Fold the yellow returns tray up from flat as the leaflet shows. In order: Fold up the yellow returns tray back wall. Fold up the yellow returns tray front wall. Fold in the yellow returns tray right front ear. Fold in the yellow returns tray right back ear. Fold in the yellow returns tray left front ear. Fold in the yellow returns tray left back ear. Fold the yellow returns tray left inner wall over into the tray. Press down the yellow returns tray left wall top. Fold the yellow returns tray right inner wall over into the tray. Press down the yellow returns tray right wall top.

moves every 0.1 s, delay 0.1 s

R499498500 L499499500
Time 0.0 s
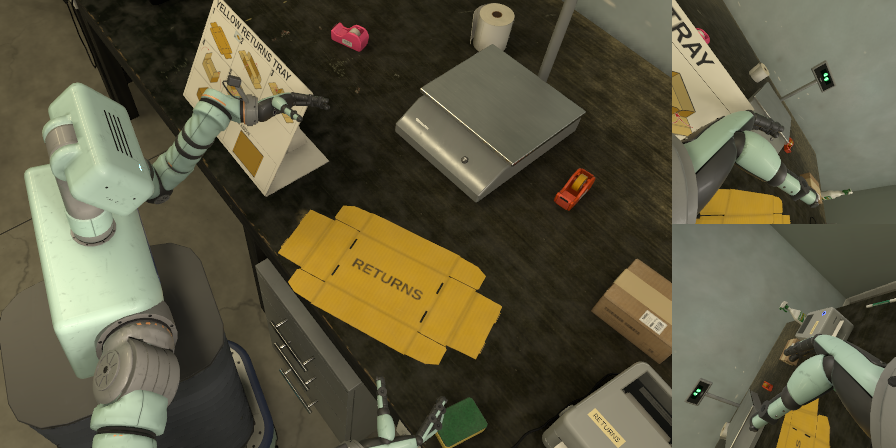C557 R528734327527490596594526476080t513490603i518589604m503590605e430734255 L487741478585483451448464422080t513510603i518411604m503411605e392798473

B499496502
B498486509
B497472517
L500497495 B496460525
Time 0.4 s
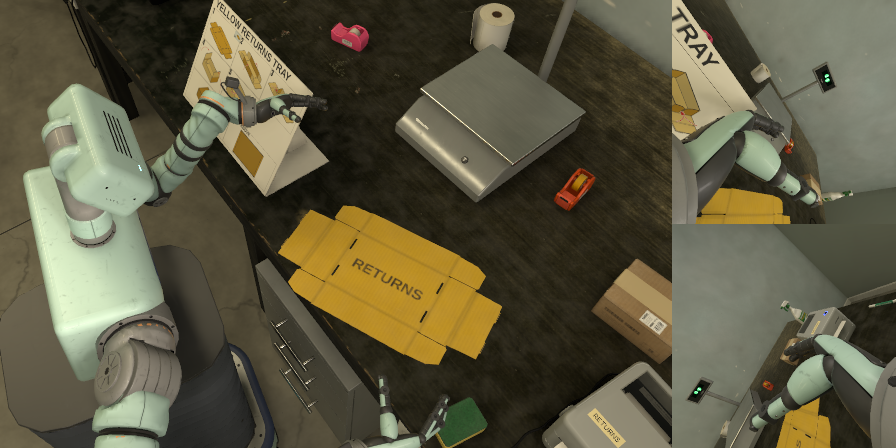C557 R529733327526490596594526477080t513490603i518589604m503590605e433734253 L486741478586483452449464422080t513510603i518411604m503411605e392798470

R502502492 B495450531
B494444535
B494441536
B494442536
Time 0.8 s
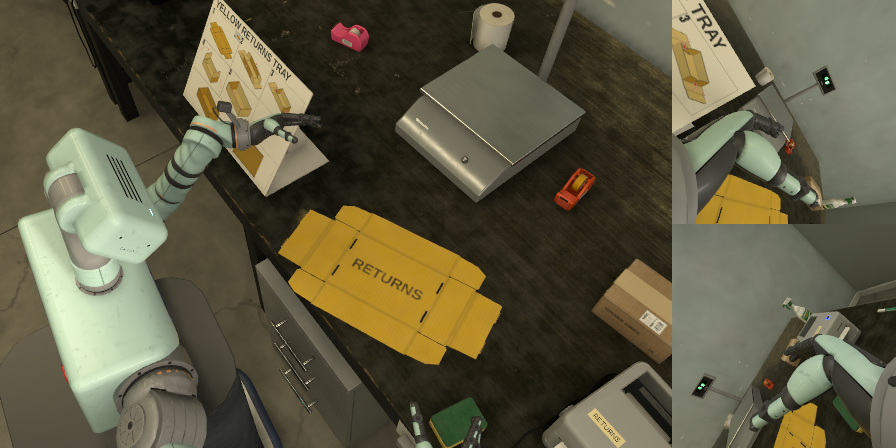C557 R542734317516490598596526487080t513490603i518589604m503590605e451734237 L484741462591483461458464417080t513510603i518411604m503411605e390798450

B494446534
B495454528
B496466521
B498479514
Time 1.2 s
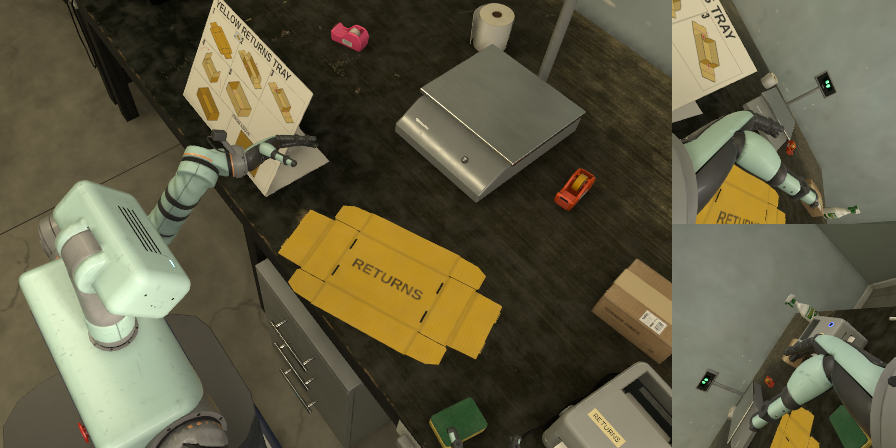C557 R555734310506490599596526497080t513490603i518589604m503590605e472734221 L483740449594483470466464413080t513510603i518411604m503411605e391798427

B499491506
hold
hold
hold
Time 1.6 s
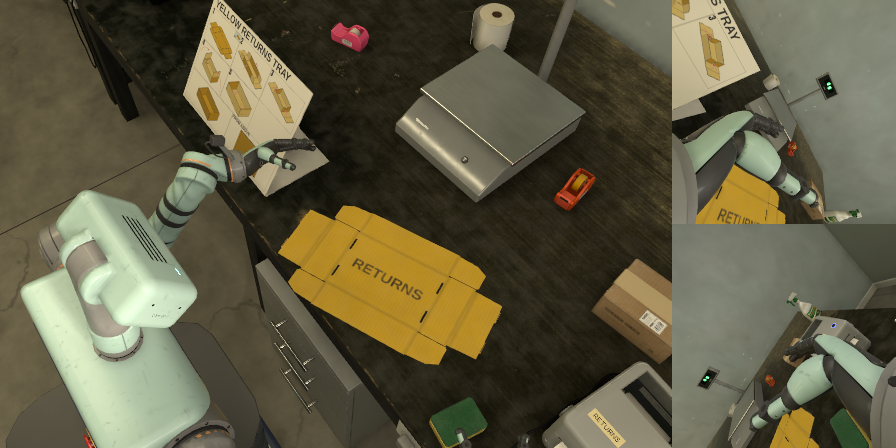C557 R557733311504490599597526498080t513490603i518589604m503590605e478733218 L482741448594483472467464413080t513510603i518411604m503411605e390798421

hold
hold
hold
hold
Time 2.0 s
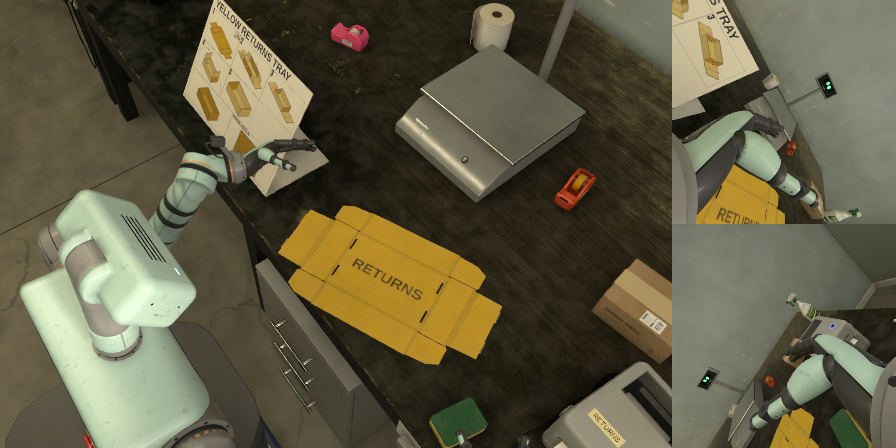C557 R557734310505490599597526498080t513490603i518589604m503590605e478734218 L483741447594483472467464413080t513510603i518411604m503411605e391798421

hold
Lm500501500
Li498500500m500516499
Li496500500m500537488
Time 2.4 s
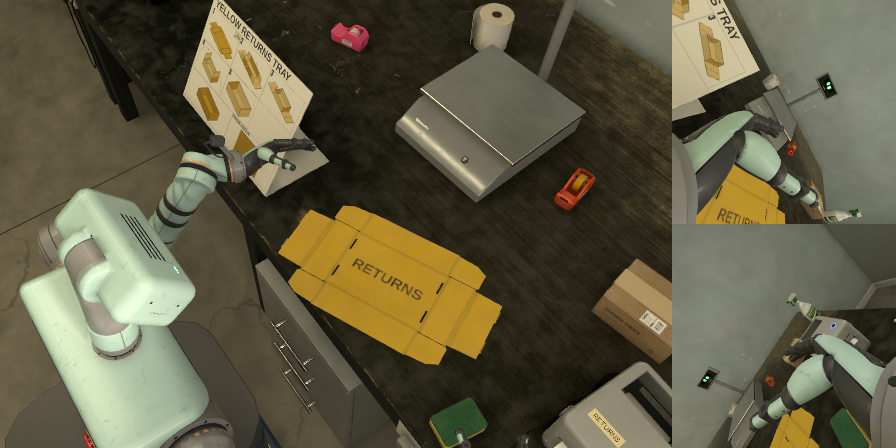C557 R557733310505490599597526498080t513490603i518589604m503590605e478734218 L482741448594483472467464413080t513510603i518411604m503412605e391798421

Li496500500m501547468
Li497500500m502535463
Lm501515474
Lm501504489
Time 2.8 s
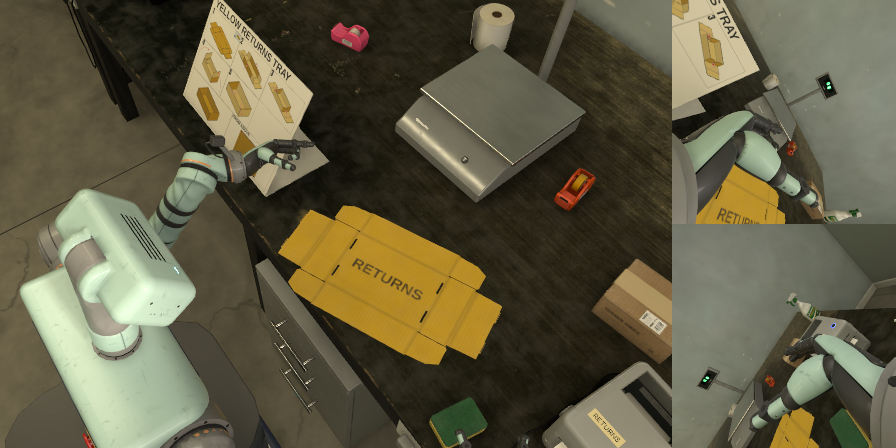C557 R557734310505490599597526498080t513490603i518589604m503590605e478734218 L482741448594483472467464413061t513510603i513411604m505462572e391798421

Lm500501495
Lm500500496
R500504506497497497500 L499503500502501503500
R502512516491493494500 L500510501506504508500
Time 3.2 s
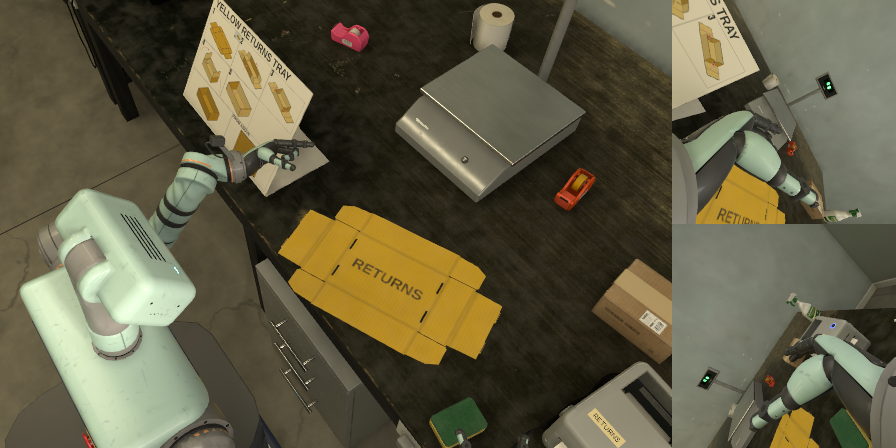C557 R557734310504491599597525499080t513490603i518589604m503590605e478734218 L482741448594484471467464413060t513511603i513411604m505464564e391798421

R504518524488490492500 L500515503508505512500
R505522528487489491500 L500517503509505513500
R505522529487490491500 L501518502509505512500
R504522529487490491500 L500518502509506512500
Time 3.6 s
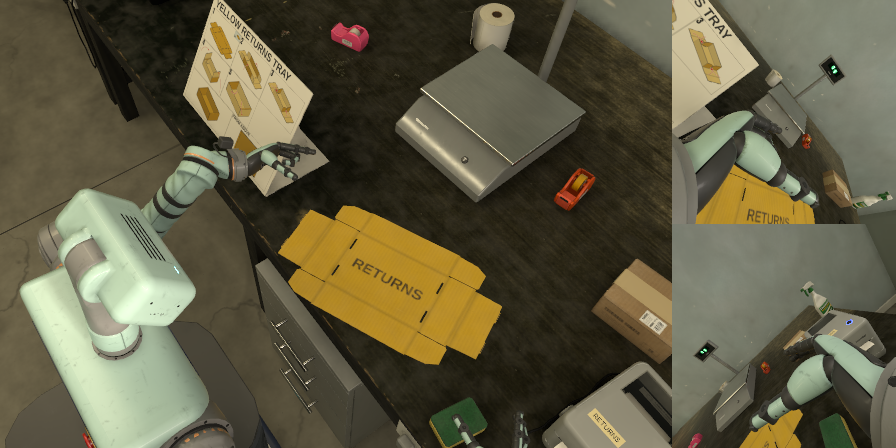C557 R559744321489508599599514510080t513490603i518589604m503590605e487742223 L483749448593504464467469411061t513511603i513411604m505463563e386795428

R504522528487490490500 L500519502509506513500
R505522528487490490500 L500519502509505512500
R506522529487490491500 L500518503509505512500
R506522529487490491500 L501519503509505513500
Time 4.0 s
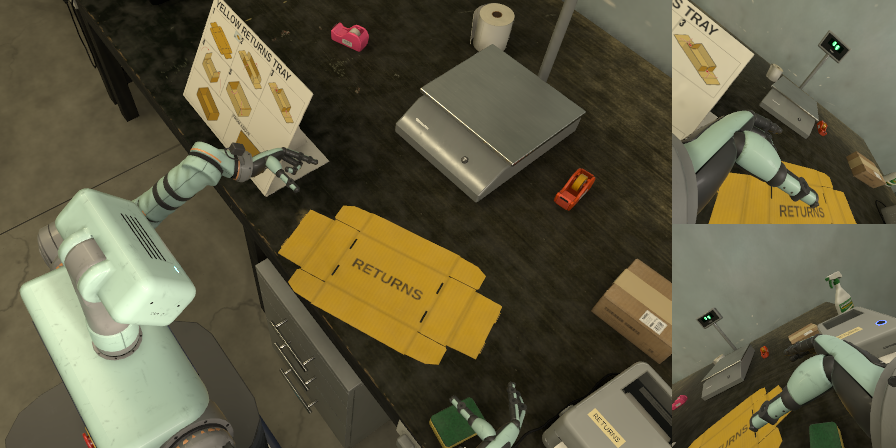C557 R561755334476529593597503524080t513490603i518589604m503590605e500744230 L484759449587526459465475410061t513511603i513411604m505463563e382790434

R506522529487490491500 L501519502509505513500
R507522529487490491500 L501518502508505512500
R507521529486490491500 L501518502508506512500
R506521529486490491500 L501518502509506513500
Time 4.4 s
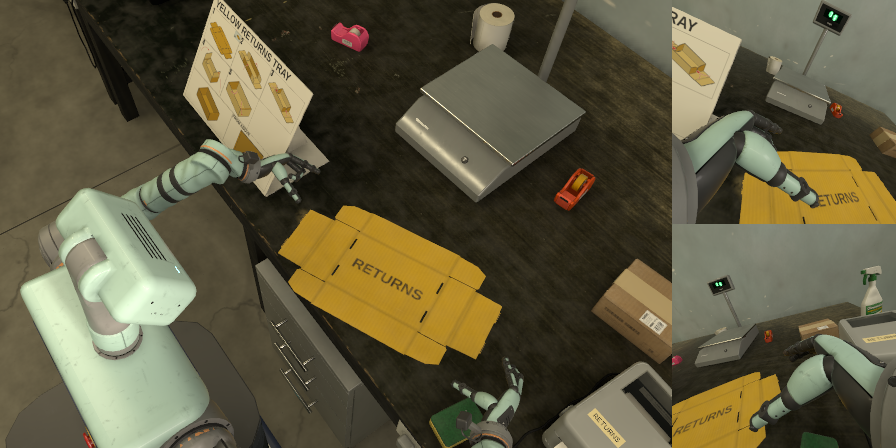C557 R564766347467550580592496540080t513490603i518589604m503590605e512747241 L484768450577548457462480410061t513511603i513411604m505463563e380786440

R506520530487490490500 L500519502509505513500
R506520530487490490500 L501518501509505512500
R506520530487490491500 L501518502509505512500
R507520531487490491500 L501518502509505512500
